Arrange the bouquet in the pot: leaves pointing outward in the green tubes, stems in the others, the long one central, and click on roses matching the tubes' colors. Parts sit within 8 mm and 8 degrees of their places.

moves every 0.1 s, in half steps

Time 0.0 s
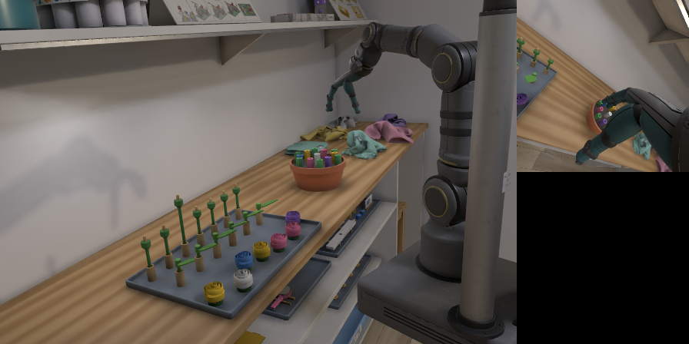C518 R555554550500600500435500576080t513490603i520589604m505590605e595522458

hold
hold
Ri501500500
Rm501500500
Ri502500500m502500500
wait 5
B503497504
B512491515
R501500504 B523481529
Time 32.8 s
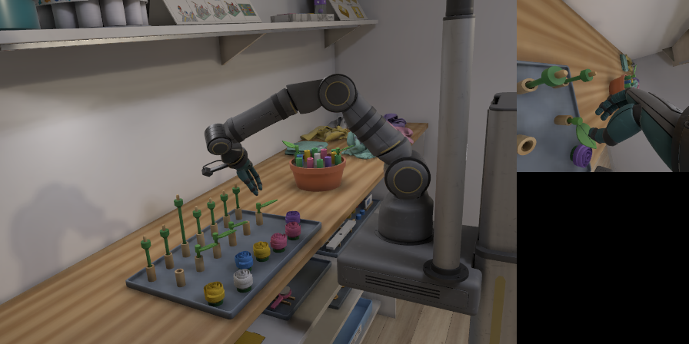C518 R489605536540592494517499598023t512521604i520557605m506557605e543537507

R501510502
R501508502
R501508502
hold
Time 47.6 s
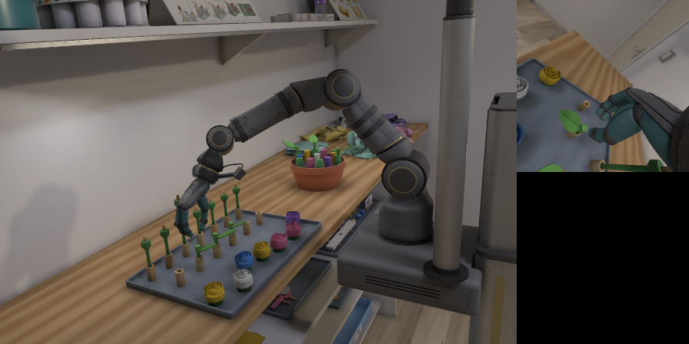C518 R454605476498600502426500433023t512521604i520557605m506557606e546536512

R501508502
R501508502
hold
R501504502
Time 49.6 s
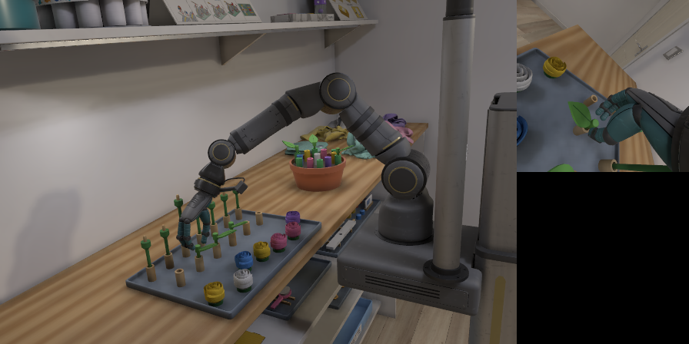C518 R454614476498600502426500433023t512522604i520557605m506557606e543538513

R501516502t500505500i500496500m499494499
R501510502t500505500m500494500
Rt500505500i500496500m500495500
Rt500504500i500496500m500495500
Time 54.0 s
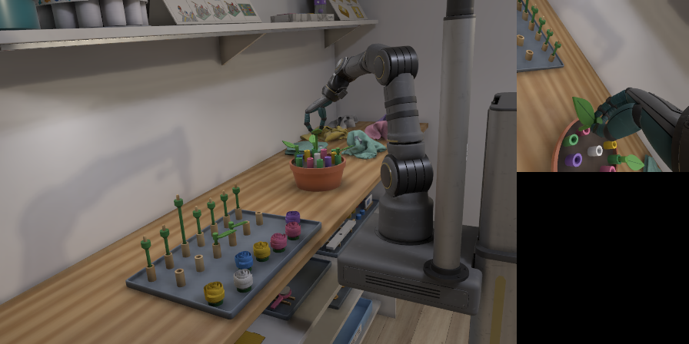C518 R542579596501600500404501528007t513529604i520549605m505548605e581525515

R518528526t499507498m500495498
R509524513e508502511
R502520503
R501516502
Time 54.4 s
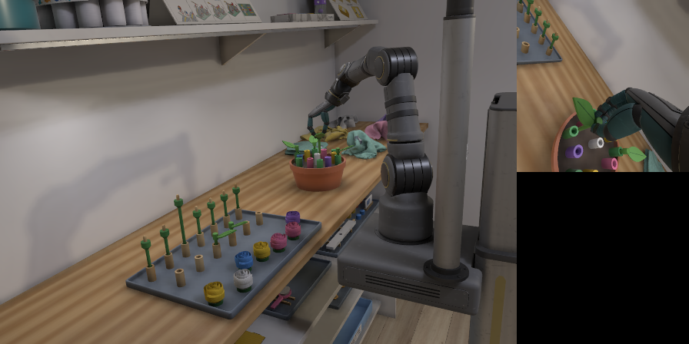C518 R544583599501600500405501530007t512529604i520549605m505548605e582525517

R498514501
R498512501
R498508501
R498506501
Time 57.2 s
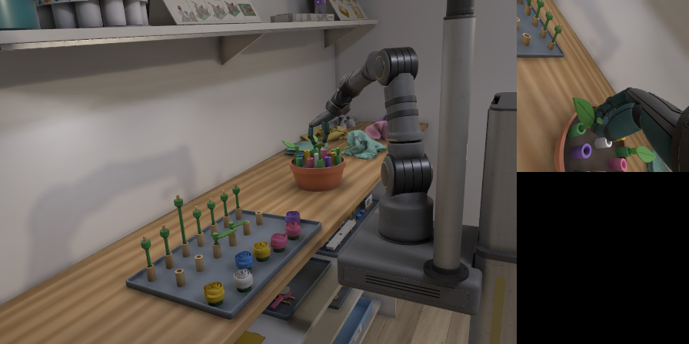C518 R543591598500600502404499530007t512529604i520549605m505548605e582525518

hold
R498508501500502500500
R498516501500504500500
R498528501
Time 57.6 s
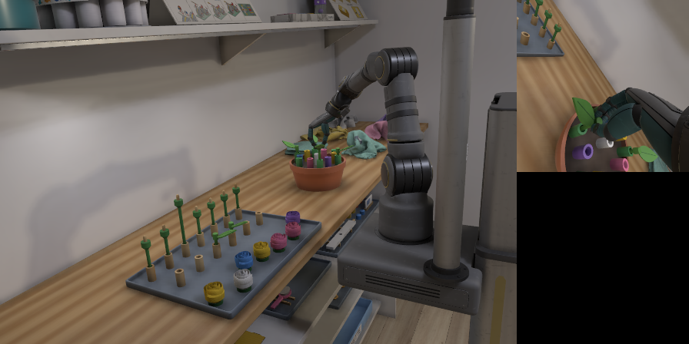C518 R543592598500600502405499531007t512529604i520549605m505548605e582525518

R498532501
R500532500
R500526500t500505499i499499500m500496498
R500518500t500502500i500499500m500499500
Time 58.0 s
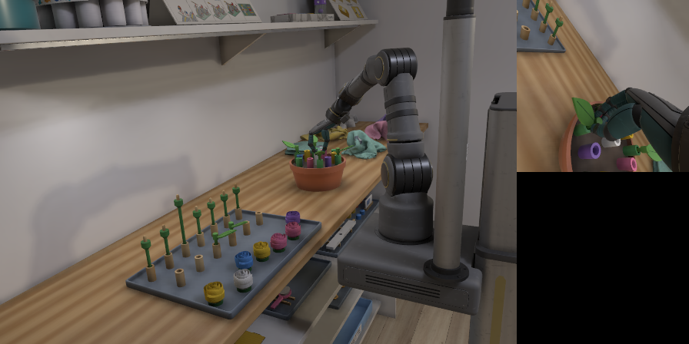C518 R543597598500600502405499531007t513528605i520549605m505548605e582526519

R498512501t500499500i500501500m500501500
Ri500501500
R498500501t500498500i500502500m500502500
R498482501t500498500i500503500m500503500
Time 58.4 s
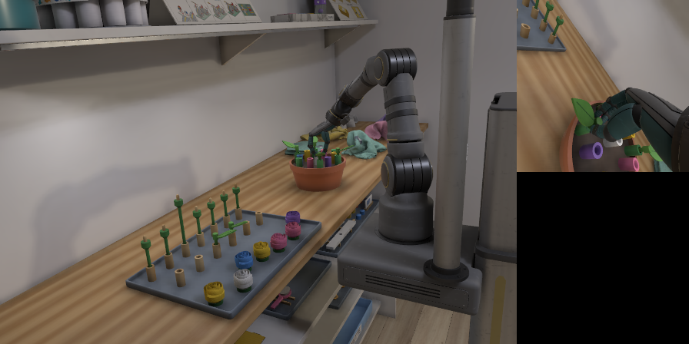C518 R543598598500600502405499531011t512526605i520551605m505550606e582526519

R497464500t500495500i500506500m500508500
R492454496
R482454488500498500500
R456466472498490501500
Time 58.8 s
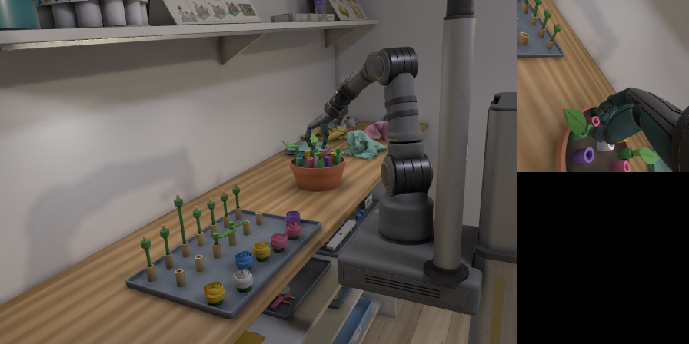C518 R541591597500600502405499531022t512522605i520556605m505557605e582525517

R429478455496482501500i500501500
R406494439492476503500
R395504427491472501500
R392512419491470501500
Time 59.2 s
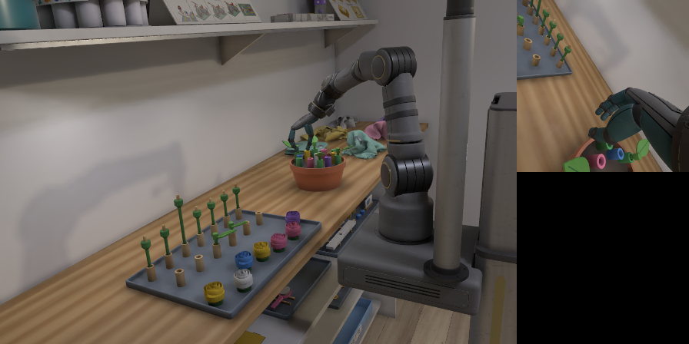C518 R526590586499600498401499517023t512522605i520557605m505557605e580525515

R395514413491470501500
R397516409491470501500
R402516405491470501500
R405516403490470500500
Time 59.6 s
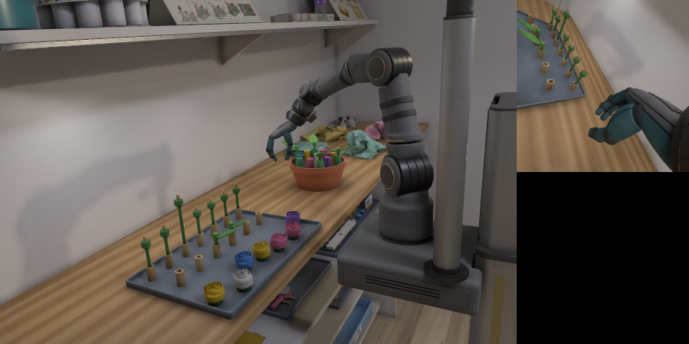C518 R508593570499600493400499499023t512522605i520557605m505557605e577525515

R410516400490470500500
R414516394490470500500
R417516389490470500500
R422516386492470499500
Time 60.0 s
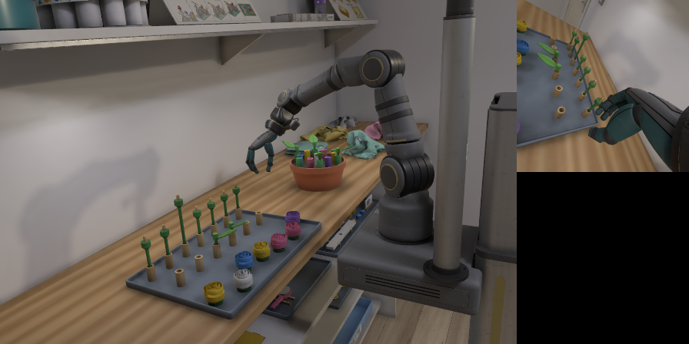C518 R493596552502599487402500481023t512522605i520557605m505557605e573526516

R427516385492470499500
R433516383492468499500
R436516381492470499500
R443516384490470497500
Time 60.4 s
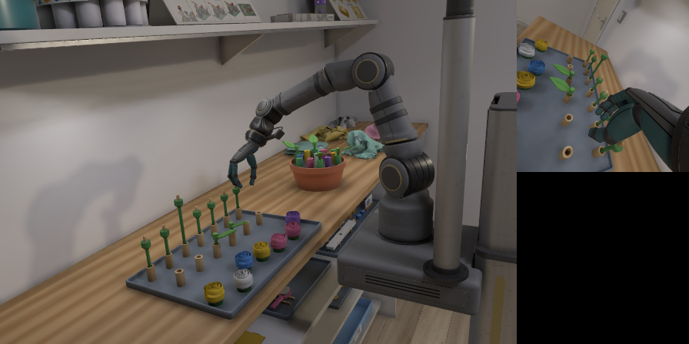C518 R482598534506599484406500465023t512522605i520557605m505557605e568527517

R451514388493474497500
R459514399493476497500
R467512411493480497500
R473514426496482498500
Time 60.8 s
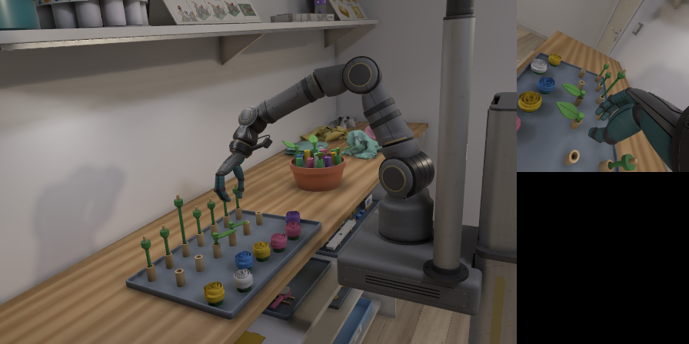C518 R474601514511598481413500450023t512522605i520557605m505557605e562529519

R480514441496486498500
R488516459e485510510
R493514476
R498514490
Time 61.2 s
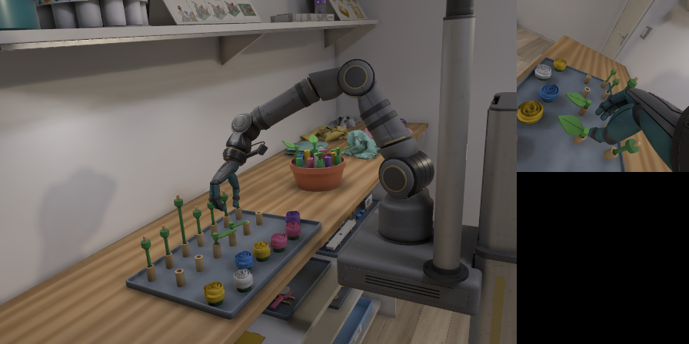C518 R471604507513597480416500446023t512522605i520557605m505557605e558531520

R498512497
R499512498
R500510500
R501510502
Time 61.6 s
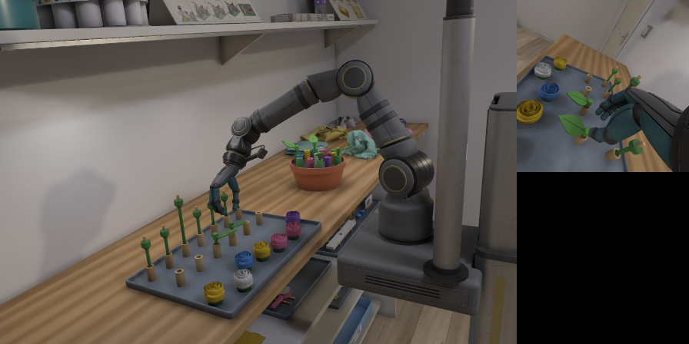C518 R471606506512597480416500446023t512522605i520557605m505557605e558532521

R501508502
hold
R501504502
hold
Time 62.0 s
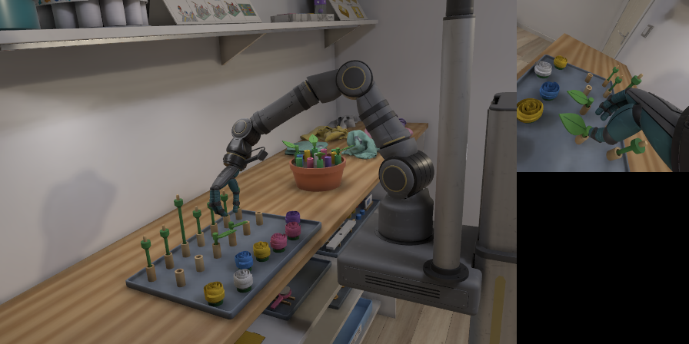C518 R471607506512597480416500446023t512522605i520557605m505557605e557532521

hold
hold
R501510502500498500500
R501522502
R501534502
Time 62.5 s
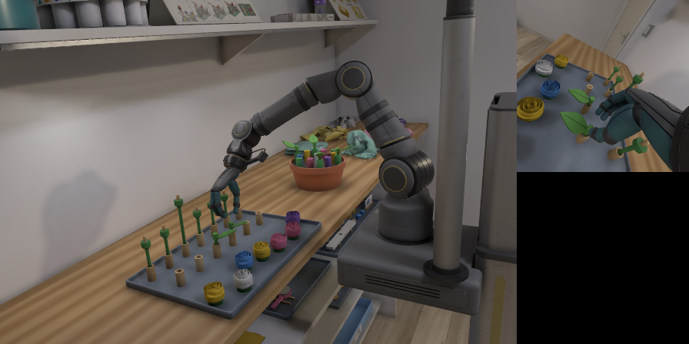C518 R471609506513597480416500446023t512522605i520557605m505557605e557532522

R501536502
R501532502
R501524502t500504500i500498500m500497500
R501516502t500506500i500496500m500495500
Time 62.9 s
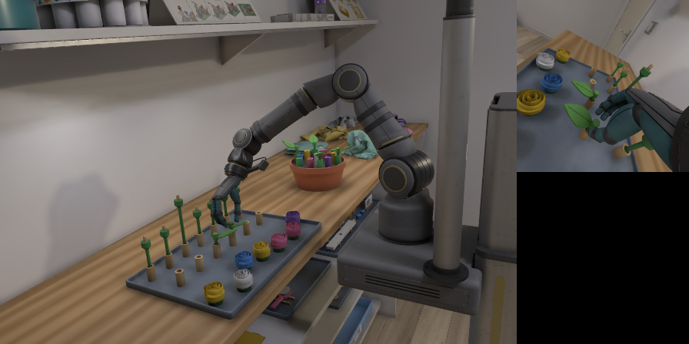C518 R472614506513597480416500445021t512522605i520557605m505557605e555534523

R501510502i500496500m500495500
Rt500505500i500495500m500494500
Rt500505500i500495500m500494500
Rt500505500i500495500m500494500
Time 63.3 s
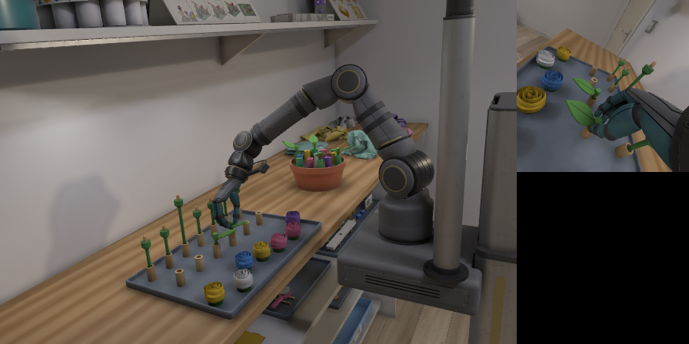C518 R472616506513597480416500445009t512528605i520551605m505550606e555534524

Rt500500499i500495500m500500499
Rt501505498i499499499m500498498
Rt501509497i499498499m500496498
Rt501507498i499500499m500497499
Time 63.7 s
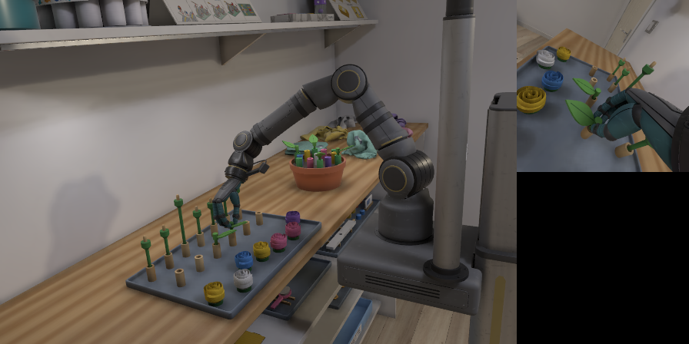C518 R472616506513597480416500445008t513529604i520550605m506549605e555534524

Ri500498499
hold
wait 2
R501496502
R503480500
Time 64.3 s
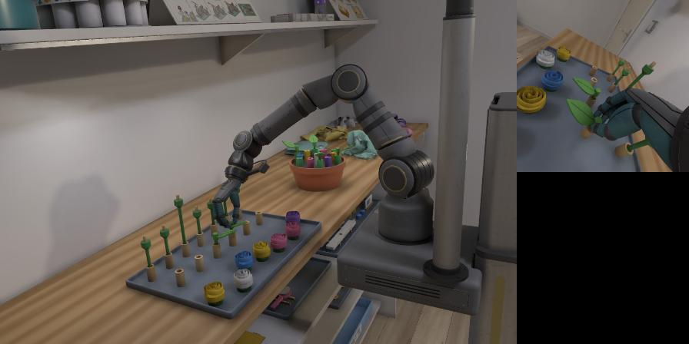C518 R472615506513597480416500445008t513529604i520550605m506549606e555534524

R501460502
R501440502
R501430504
R503434518500506500500
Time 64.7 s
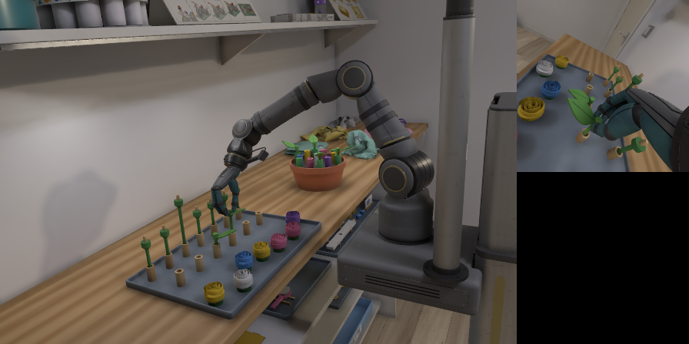C518 R472605507512597480416500446008t513529604i520550605m506549606e558532521

R505444535500514500500
R510456559497526500500
R514464578497536500500
R517472593497544500500
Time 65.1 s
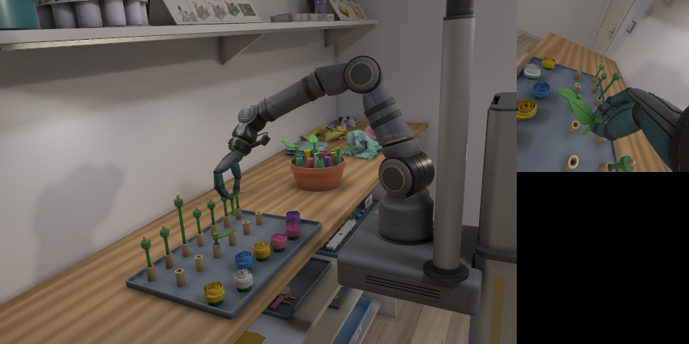C518 R473598517509597478409499460008t513530604i520550605m506549606e562529519

R520478598500546500500
R523482599500548500500
R526484599500548500500
R529484600500548500500
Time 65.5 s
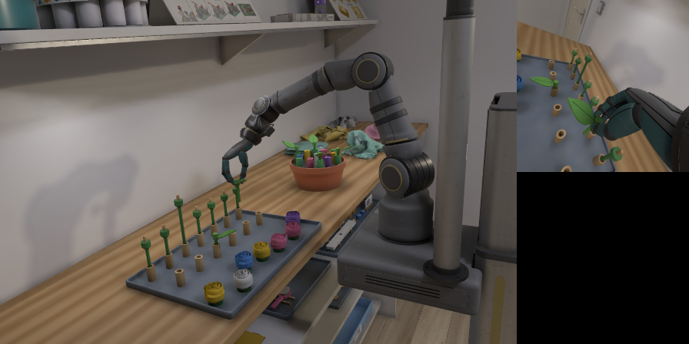C518 R477595533502597476401499487008t513530604i520550605m506549606e567527517

R533484599500548500500
R535484598500546500500
R536484597500548500500
R539484594499546498500
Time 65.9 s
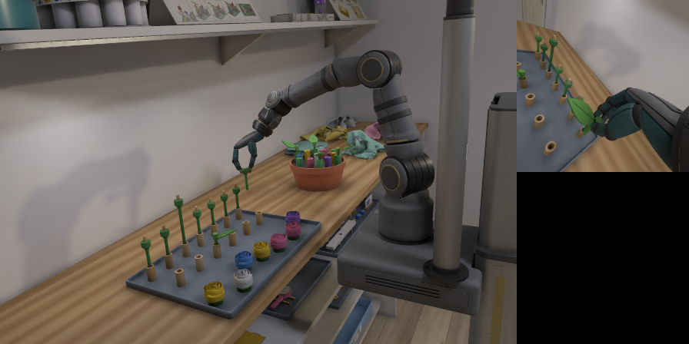C518 R483592550495597476401499516008t513530604i520550605m506549606e571526515

R543484592500548500500
R546484590500548500500
R549484590500548500500
R550482589500546500500
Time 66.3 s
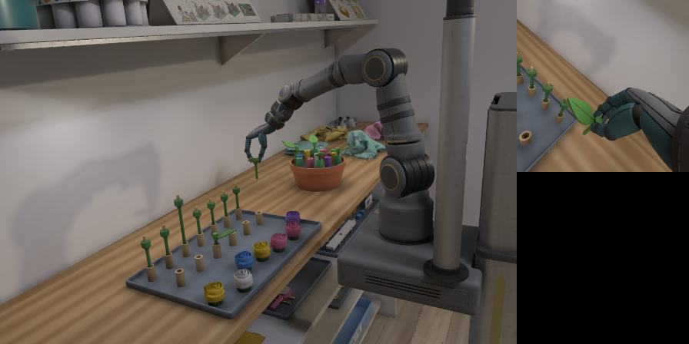C518 R491589566489597478410499543008t513530604i520550605m506549606e574525513

R552484588500546500500
R555484586500548500500
R559484583500548500500
R560484582500548500500
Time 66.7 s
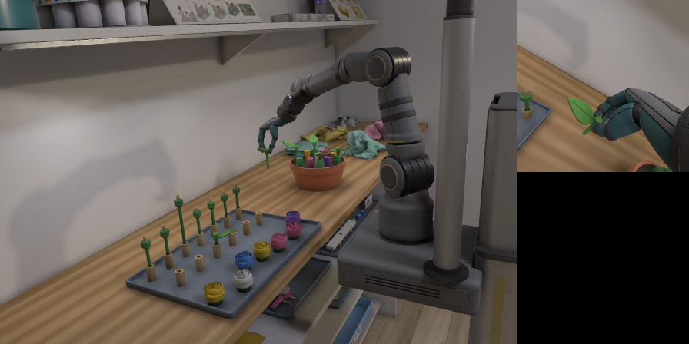C518 R501586581482597481425499567008t513530604i520550605m506549606e575524513

R562484578500548500500
R564484577500548500500
R566484576500546500500
R565486572500544500500
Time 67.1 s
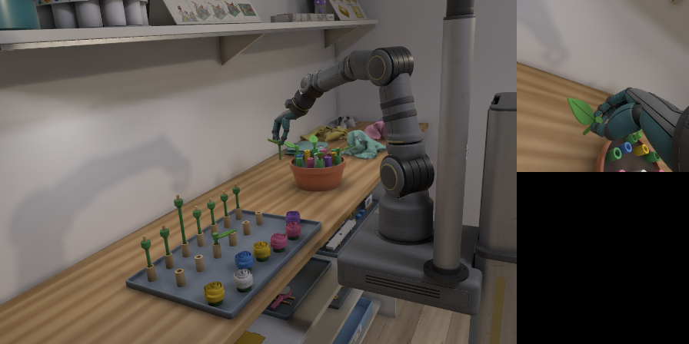C518 R512584594477597487447499585008t513530604i520550605m506549606e577524513

R563488566500542500500
R559490556502538499500
R552492549502534499500
R544496542502528499500
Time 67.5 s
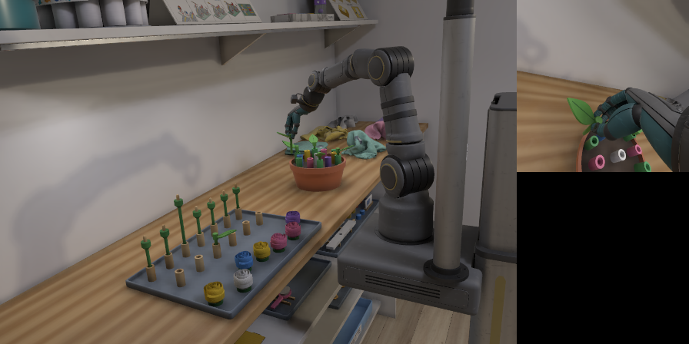C518 R522582604475597492467499594008t513530604i520550605m506549606e577524513

R537500535500522500500t500505499
R528504526500514500500
R520508518
R511512509
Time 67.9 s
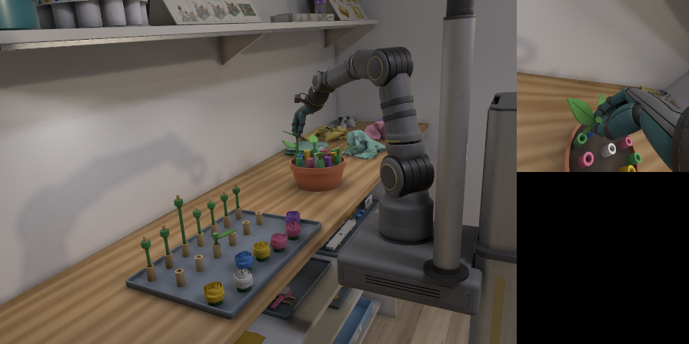C518 R527583608475597494475499597008t513529605i520550605m506549606e577525515

R503514505
R501512502
R498512501
R500510500
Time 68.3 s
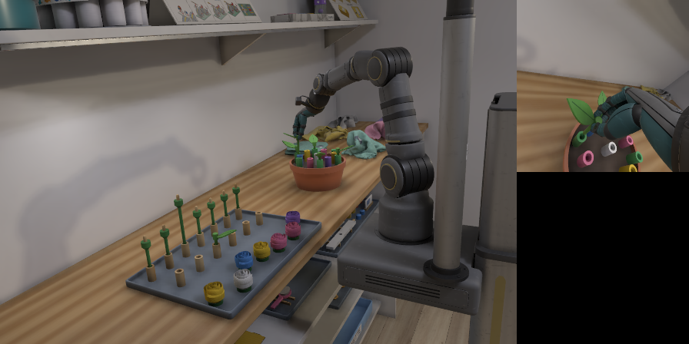C518 R527585608475597494475499597008t513529605i520550605m506549606e577525515

R498508501
R498506501
hold
hold
